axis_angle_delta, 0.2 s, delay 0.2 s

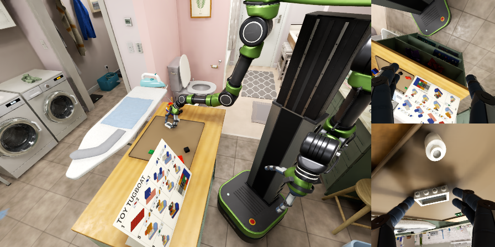R 395 -623 25, 55 17 -82, -18 98 8, 75, tips 0 -46 146, 12 46 147, -12 45 147. L 360 211 265, 4 -40 -92, 56 77 -31, 126, tips 0 75 145, 12 -74 147, -12 -74 147. Base. Camera 787 325 880, -37 -66 -65, -84 54 -6

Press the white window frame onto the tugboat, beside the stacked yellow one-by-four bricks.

right position: 0.0 0.0 -0.4; rotation: 0.61 0.10 -0.78 0.6; gripper: 5.4; thumb: 0.0 0.4 0.0; index: 0.0 -0.5 0.0; middle: 0.0 -0.5 0.0
left position: 0.0 0.0 0.0
base: 0.0 0.0 0.0
